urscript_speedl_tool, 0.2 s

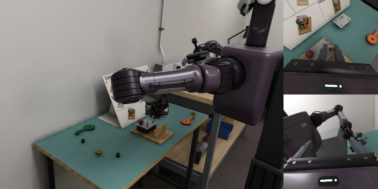R 288 226 1150, -35 7 -94, -88 31 35, 110. L 96 510 1084, -5 68 73, 100 0 7, 21. Base. Camera 604, 2 35 94, 100 -6 0

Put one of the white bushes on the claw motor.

speedl(in_tool([0.000, 0.000, 0.000, 0.00, 0.00, 0.00]), a=5) # right
rq_move(0) # right
speedl(in_tool([-0.018, -0.006, 0.017, 0.00, 0.00, 0.00]), a=5) # left
rq_move(253) # left
set_base([0.000, 0.000, 0.00])
